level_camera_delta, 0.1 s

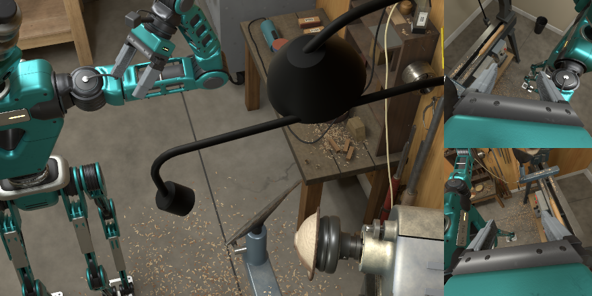R -591 965 760, 77 61 16, 18 4 -98, 94. L -226 942 995, -53 71 -46, -60 7 80, 83. Camera 2279, -2 76 65, 100 3 0

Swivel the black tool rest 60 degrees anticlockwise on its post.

R500500500 L515505497500499499500
